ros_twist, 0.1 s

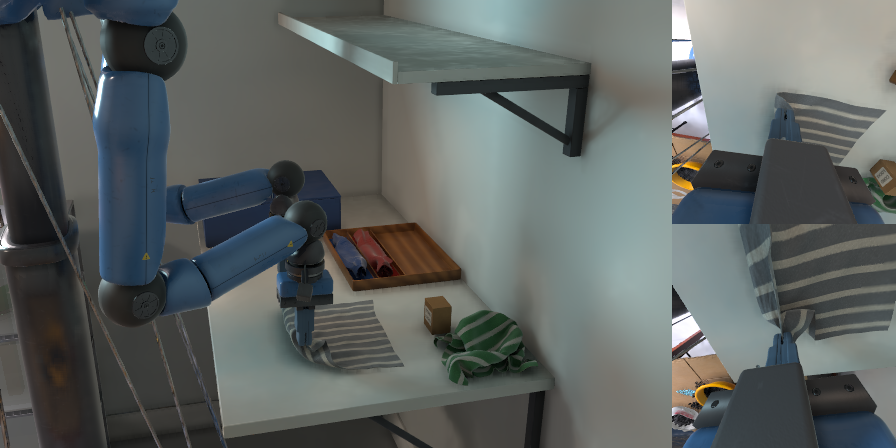R 313 -123 66, -4 1 -100, 100 -8 -4, 2. L 331 96 79, -4 0 -100, 100 -7 -4, 2. Base. Camera 38 -1222 709, 28 90 -35, 95 -30 -1

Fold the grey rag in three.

right_twist: {linear: {x: 0.041, y: -0.001, z: -0.013}, angular: {x: 0.00, y: 0.00, z: 0.00}}
right_gripper: {position: 0.000}
left_twist: {linear: {x: 0.049, y: -0.009, z: -0.024}, angular: {x: -0.04, y: 0.10, z: 0.00}}
left_gripper: {position: 0.000}
cmd_vel: {linear: {x: 0.000, y: 0.000}, angular: {z: 0.00}}
